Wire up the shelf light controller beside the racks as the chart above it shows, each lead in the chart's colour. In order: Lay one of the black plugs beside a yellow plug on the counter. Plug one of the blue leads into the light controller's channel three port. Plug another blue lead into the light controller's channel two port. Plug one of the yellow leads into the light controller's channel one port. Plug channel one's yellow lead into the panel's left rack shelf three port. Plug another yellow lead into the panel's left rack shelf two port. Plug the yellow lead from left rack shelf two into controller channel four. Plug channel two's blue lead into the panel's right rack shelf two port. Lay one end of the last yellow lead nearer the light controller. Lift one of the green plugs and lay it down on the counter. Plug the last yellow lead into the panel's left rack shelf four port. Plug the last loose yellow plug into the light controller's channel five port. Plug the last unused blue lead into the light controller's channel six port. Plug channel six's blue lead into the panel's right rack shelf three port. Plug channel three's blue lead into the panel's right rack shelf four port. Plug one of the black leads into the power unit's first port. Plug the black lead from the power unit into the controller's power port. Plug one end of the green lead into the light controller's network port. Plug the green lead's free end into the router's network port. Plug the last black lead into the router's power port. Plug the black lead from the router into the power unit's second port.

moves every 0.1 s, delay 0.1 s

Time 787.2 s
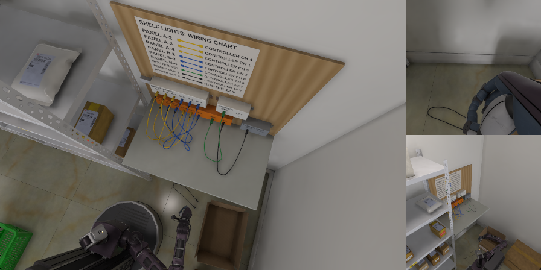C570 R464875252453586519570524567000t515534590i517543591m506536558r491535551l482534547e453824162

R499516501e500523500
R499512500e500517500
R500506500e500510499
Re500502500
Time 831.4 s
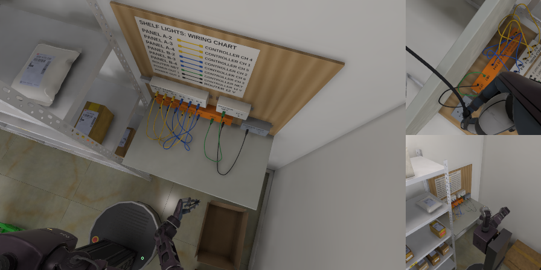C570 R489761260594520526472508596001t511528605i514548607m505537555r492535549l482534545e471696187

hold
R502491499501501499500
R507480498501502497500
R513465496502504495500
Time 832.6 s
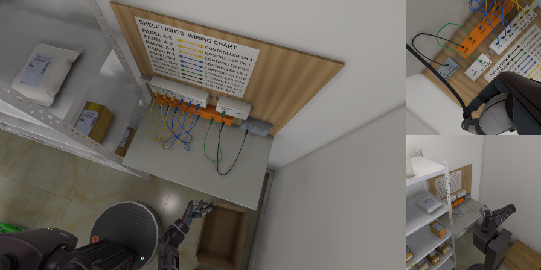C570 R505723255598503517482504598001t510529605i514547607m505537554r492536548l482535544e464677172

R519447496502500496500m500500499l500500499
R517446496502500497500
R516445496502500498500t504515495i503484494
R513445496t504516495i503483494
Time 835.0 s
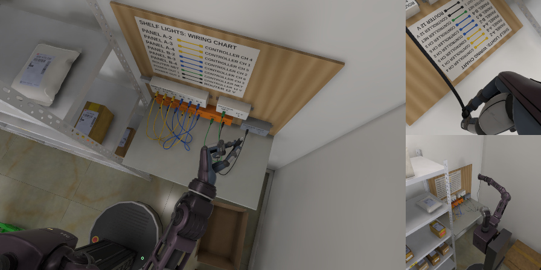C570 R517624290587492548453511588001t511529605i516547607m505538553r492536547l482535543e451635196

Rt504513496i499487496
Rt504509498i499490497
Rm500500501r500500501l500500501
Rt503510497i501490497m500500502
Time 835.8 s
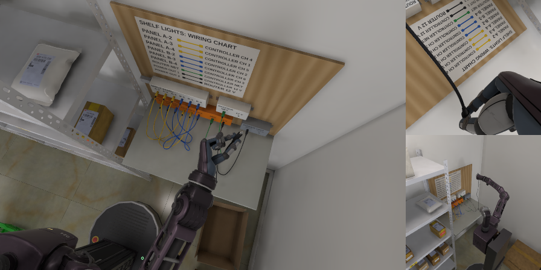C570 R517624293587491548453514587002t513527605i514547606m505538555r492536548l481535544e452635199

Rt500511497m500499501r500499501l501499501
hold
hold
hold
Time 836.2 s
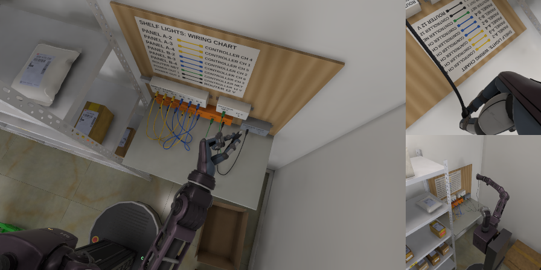C570 R516624293587491548453514587002t512527605i514547606m505537555r492535549l482534545e451635199

hold
hold
hold
hold
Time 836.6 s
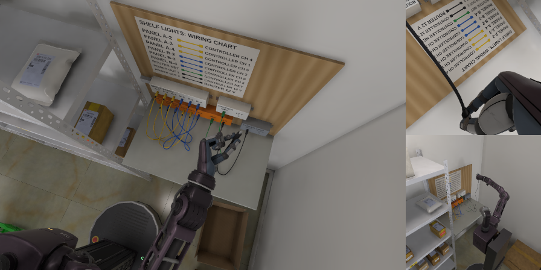C570 R517624293587491548453514587002t512527605i514547606m505537556r492535549l482534545e451635199

hold
hold
hold
hold
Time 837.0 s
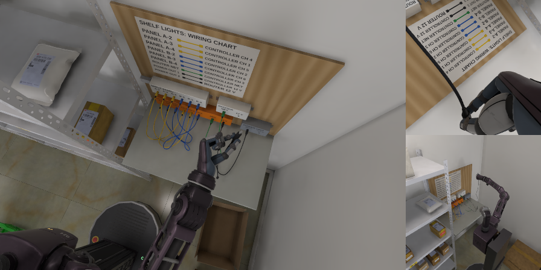C570 R517624293587491548453514587002t512527605i514547606m505537556r492535549l482534545e451635199

hold
hold
hold
hold
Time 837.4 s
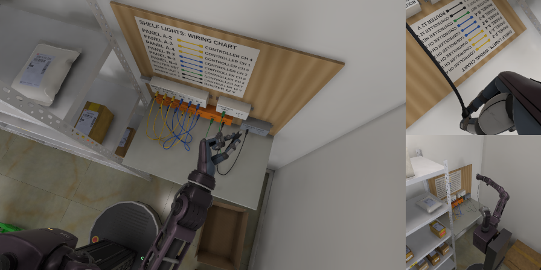C570 R517624293587491548453514587002t512527605i514547606m505537556r492535549l482534545e451635199

hold
hold
hold
hold
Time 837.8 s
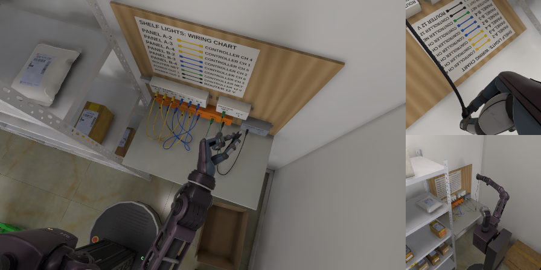C570 R517624293587491548453514587002t512527605i514547606m505537556r492535549l482534545e451635199

hold
hold
hold
hold
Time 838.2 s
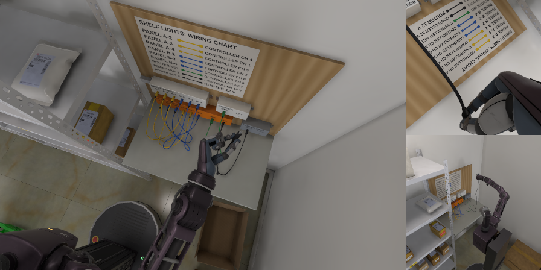C570 R517624293587491548453514587002t512527605i514547606m505537556r492535549l482534545e451635199

hold
hold
hold
hold
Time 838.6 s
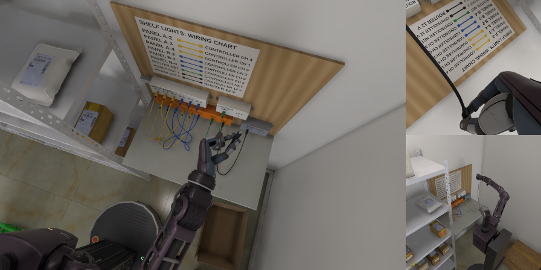C570 R517624293587491548453514587002t512527605i514547606m505537556r492535549l482534545e451635199

hold
hold
hold
hold
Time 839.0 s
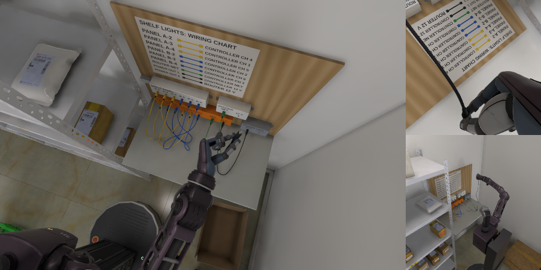C570 R517624293587491548453514587002t512527605i514547606m505537556r492535549l482534545e451635199

hold
hold
hold
Rt500511497
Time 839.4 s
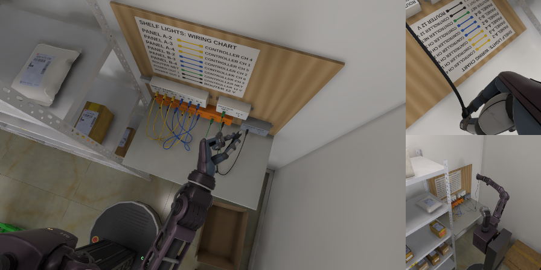C570 R517624293587491548453514587002t512527605i514547606m505537556r492535549l482534545e451635199

hold
hold
hold
hold
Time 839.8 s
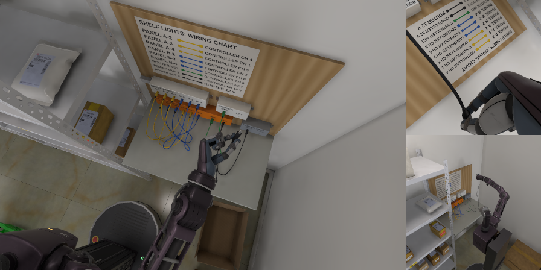C570 R517624293587491548453514587001t511528605i514547606m505537556r492535549l482534545e451635199

hold
hold
hold
hold
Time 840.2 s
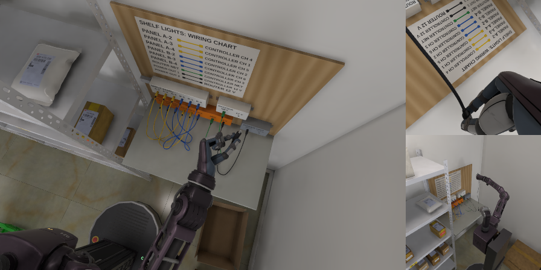C570 R517624293587491548453514587001t510528605i514547606m505537556r492535549l482534545e451635199

hold
hold
hold
hold
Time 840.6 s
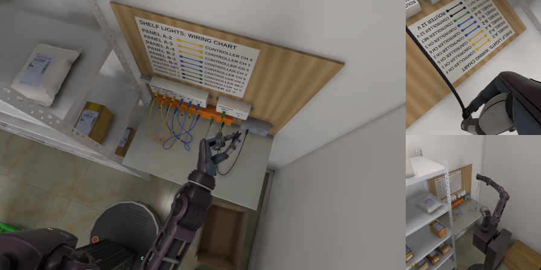C570 R517624293587491548453514587001t510528605i514547606m505537556r492535549l482534545e451635199

hold
Rt503511497
hold
hold
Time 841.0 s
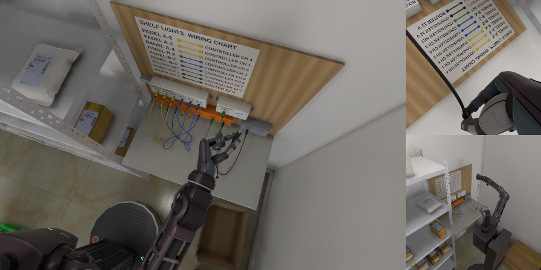C570 R517624293587491548453514587001t510528605i514547606m505537556r492535549l482534545e451635199

hold
hold
hold
hold
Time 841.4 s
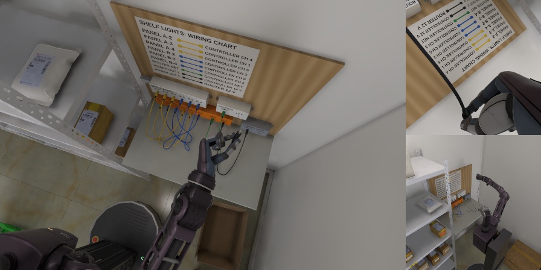C570 R517624293587491548453514587001t511528605i514547606m505537556r492535549l482534545e451635199

hold
hold
hold
hold
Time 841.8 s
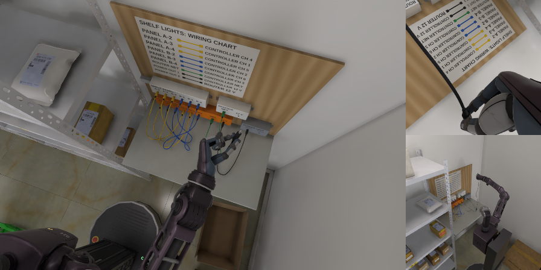C570 R517624293587491548453514587001t511528605i514547606m505537556r492535549l482534545e451635199

hold
hold
hold
hold
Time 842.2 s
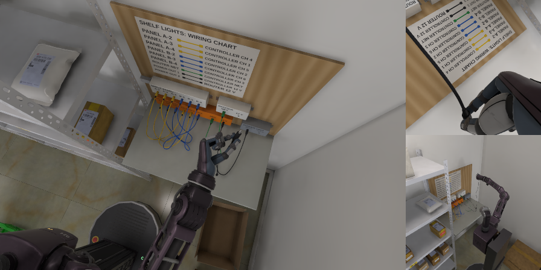C570 R517624293587491548453514587001t511528605i514547606m505537556r492535549l482534545e451635199

hold
hold
hold
hold
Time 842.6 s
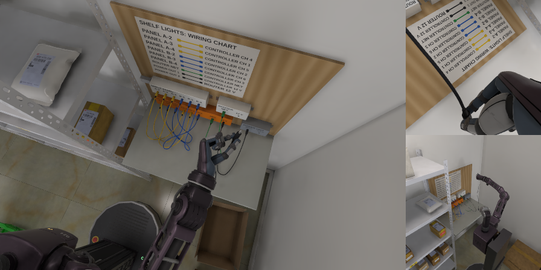C570 R517624293587491548453514587001t511528605i514547606m505537556r492535549l482534545e451635199

hold
hold
hold
hold
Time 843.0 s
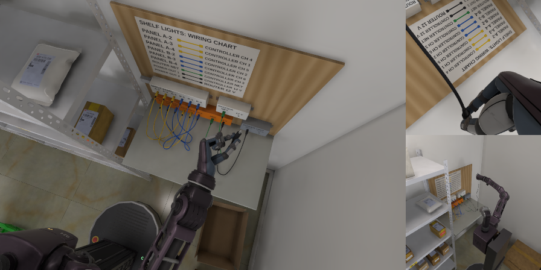C570 R517624293587491548453514587001t511528605i514547606m505537556r492535549l482534545e451635199

hold
hold
hold
hold
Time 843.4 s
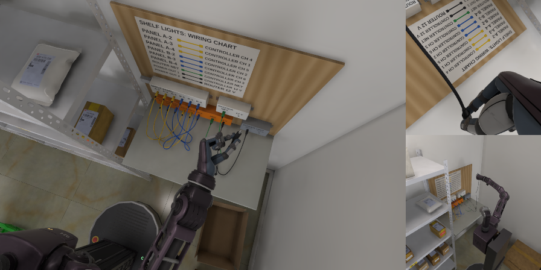C570 R517624293587491548453514587001t511527605i514547606m505537556r492535549l482534545e451635199

hold
hold
hold
hold
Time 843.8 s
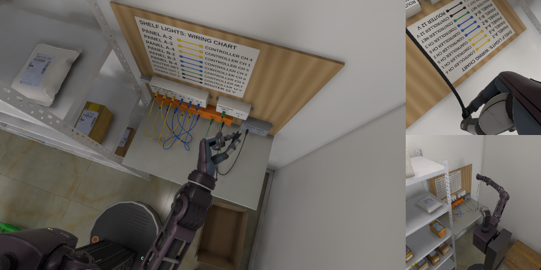C570 R517624293587491548453514587001t511527605i514547606m505537556r492535549l482534545e451635199

hold
hold
hold
hold
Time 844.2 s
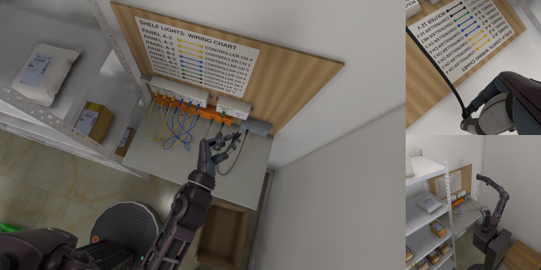C570 R517624293587491548453514587001t511527605i514547606m505537556r492535549l482534545e451635199

hold
hold
hold
B504496500
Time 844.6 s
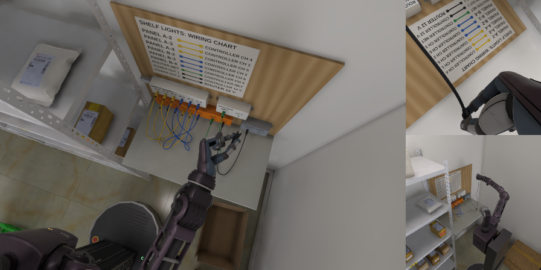C570 R517624293587491548453514587001t511527605i514547606m505537556r492535549l482534545e451635199

B511489500
B520479500
R504503504 B528471500
B536464499
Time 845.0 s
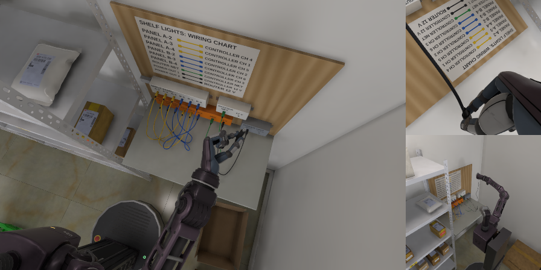C570 R521623295587490548453513587001t511527605i514547606m505537556r492535549l482534545e457635201

B541458499
B545454499
B547452500
B547452500
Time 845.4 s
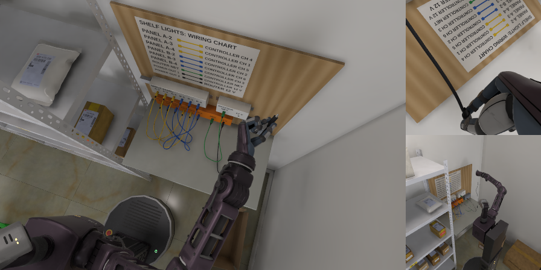C570 R543624305587491548453513587001t511527605i514547606m505537556r492535549l482534545e478635210

B545453500
B542457499
B538461499
B531468500
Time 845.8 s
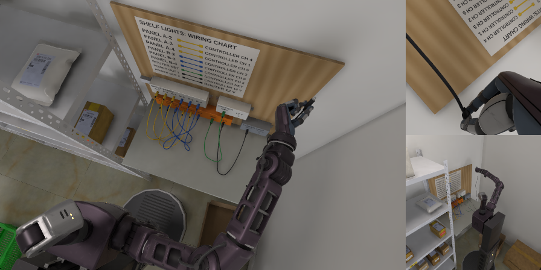C570 R569624316587491548453514587001t511527605i514547606m505537556r492535549l482534545e503635221

B524476500
B515485500
B507493500
hold
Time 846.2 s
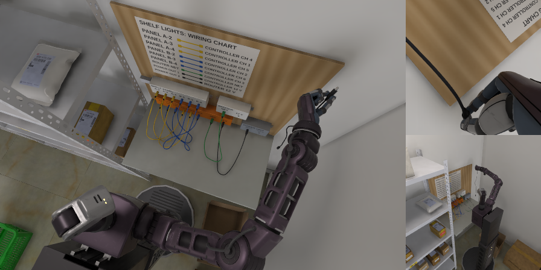C570 R583625322587491548453514587001t511527605i514547606m505537556r492535549l482534545e516634227

hold
hold
hold
hold
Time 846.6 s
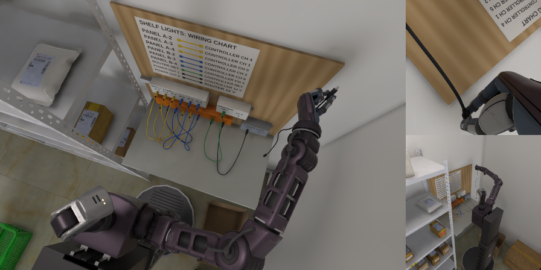C570 R582624322587490548453514587001t511527605i514547606m505537556r492535549l482534545e517635228

hold
R497498500
hold
R498499500
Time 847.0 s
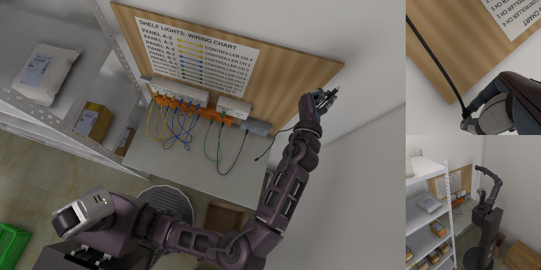C570 R583624322587491548453514587001t511527605i514547606m505537556r492535549l482534545e517635228

hold
hold
hold
hold
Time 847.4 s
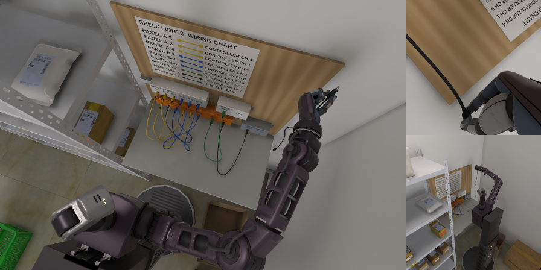C570 R583624322587491548453514587001t511527605i514547606m505537556r492535549l482534545e517635228

hold
hold
hold
hold
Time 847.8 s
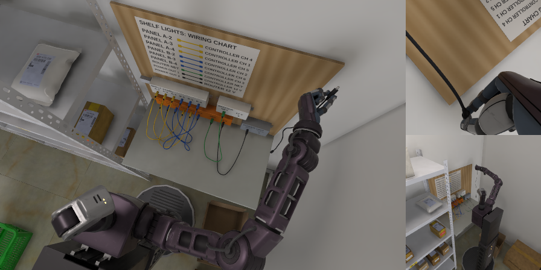C570 R583624322587491548453514587001t511527605i514547606m505537556r492535549l482534545e517635228

hold
hold
hold
hold
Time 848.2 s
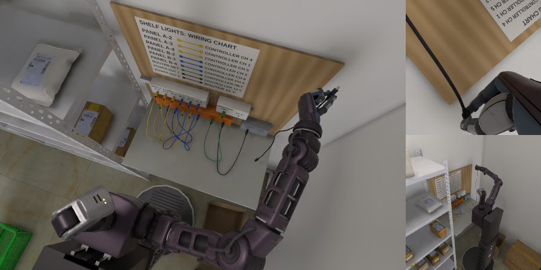C570 R583624322587491548453514587001t511527605i514547606m505537556r492535549l482534545e517635228

hold
hold
hold
hold
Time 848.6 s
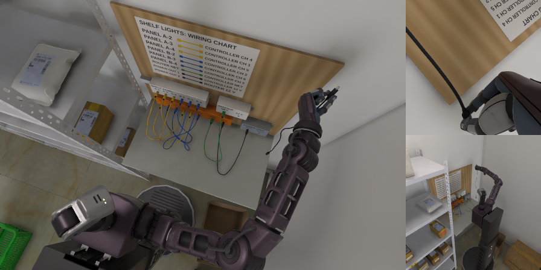C570 R583624322587491548453514587001t511527605i514547606m505537556r492535549l482534545e517635228

hold
hold
hold
hold
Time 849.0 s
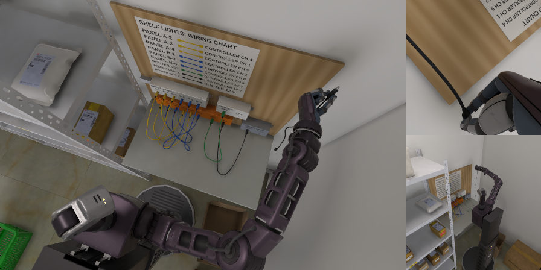C570 R583624322587491548453514587001t511527605i514547606m505537556r492535549l482534545e517635228

hold
hold
hold
hold
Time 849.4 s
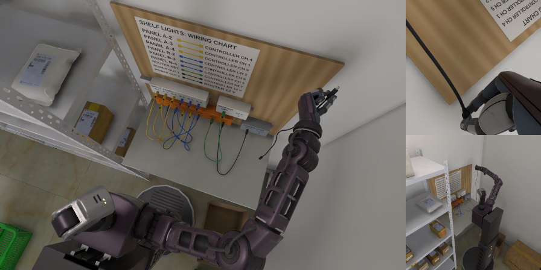C570 R583624322587491548453514587001t511527605i514547606m505537556r492535549l482534545e517635228

hold
hold
hold
hold
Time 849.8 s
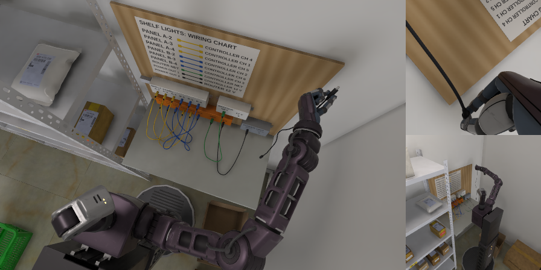C570 R583624322587491548453514587001t511527605i514547606m505537556r492535549l482534545e517635228

hold
hold
hold
hold
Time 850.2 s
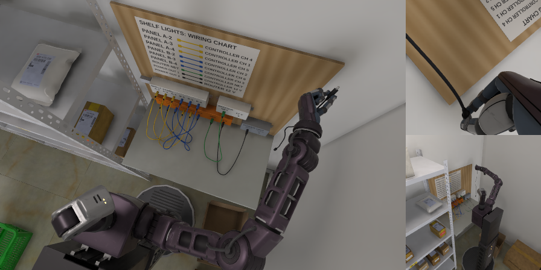C570 R583624322587491548453514587001t511527605i514547606m505537556r492535549l482534545e517635228

hold
hold
hold
hold
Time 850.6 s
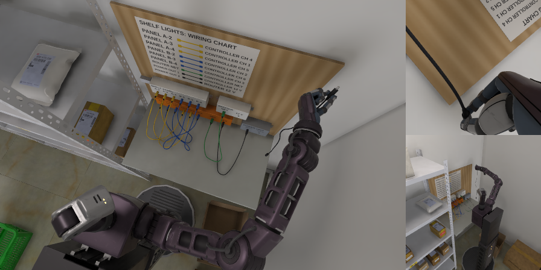C570 R583624322587491548453514587001t511527605i514547606m505537556r492535549l482534545e517635228

hold
hold
hold
hold
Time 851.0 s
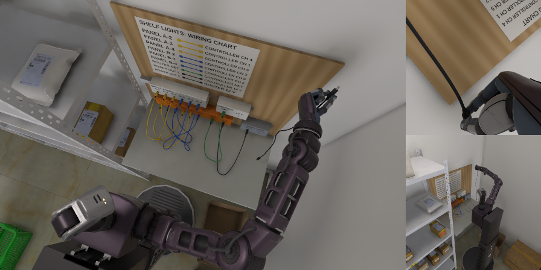C570 R583624322587491548453514587001t511527605i514547606m505537556r492535549l482534545e517635228

hold
hold
hold
hold
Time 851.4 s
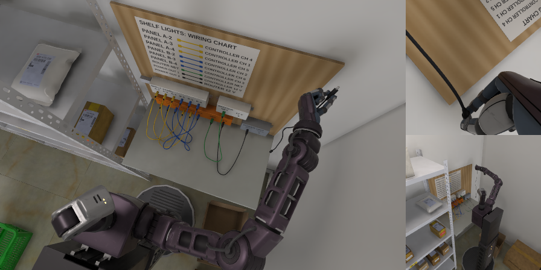C570 R583624322587491548453514587001t511527605i514547606m505537556r492535549l482534545e517635228

hold
hold
hold
hold
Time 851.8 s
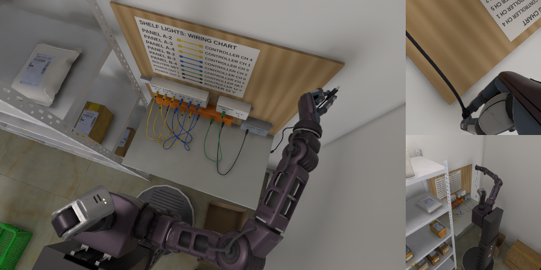C570 R583624322587491548453514587001t511527605i514547606m505537556r492535549l482534545e517635228

hold
hold
hold
hold
